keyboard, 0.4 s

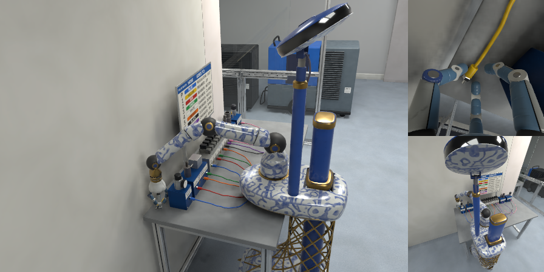R -309 1086 1400, 0 100 0, 95 0 -32, 33, tips 0 -25 147, 21 12 147, -21 12 147. Base. Camera 1928, -3 45 89, 100 7 0

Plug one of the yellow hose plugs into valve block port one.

> f6 x1
